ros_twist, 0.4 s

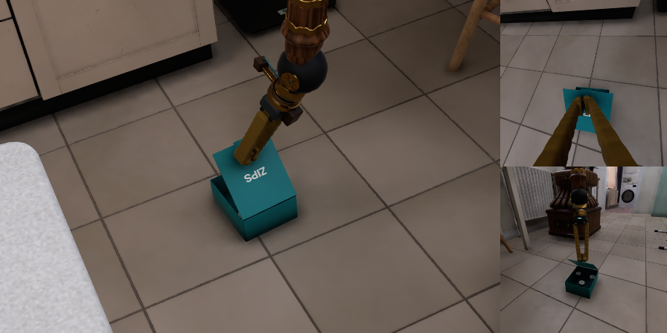R 836 520 185, 40 26 -88, 34 -93 -12, 0. Camera -432 981 1416, 68 -25 -69, -42 -90 -9

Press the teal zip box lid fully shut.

twist: {linear: {x: 0.112, y: 0.012, z: -0.142}, angular: {x: 0.01, y: -0.03, z: -0.05}}
gripper: {position: 0.000}
